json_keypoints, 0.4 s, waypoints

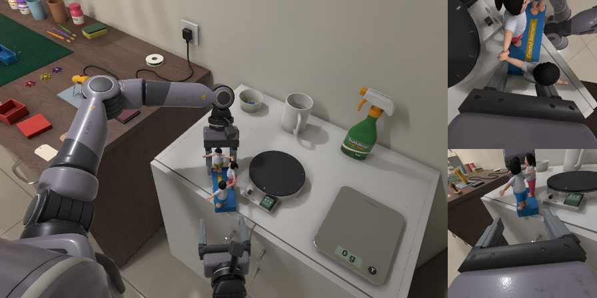R 353 282 30, 8 97 -21, 100 -8 1, 84. L 379 458 19, -5 -49 -87, -100 10 1, 56. Camera 277 -54 683, 14 66 -74, 99 -16 4
{"right": {"points": [343.3, 164.7, 55.9, 301.2, 285.7, 29.9, 404.6, 277.5, 31.0]}, "left": {"points": [384.9, 517.5, 123.0, 341.0, 461.8, 19.1, 416.3, 454.6, 18.7]}}

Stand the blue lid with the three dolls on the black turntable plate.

{"right": {"points": [353.8, 184.8, 52.1, 310.6, 305.4, 26.0, 414.1, 298.1, 27.1]}, "left": {"points": [384.4, 517.1, 120.1, 345.3, 461.1, 16.1, 410.7, 454.9, 15.7]}}
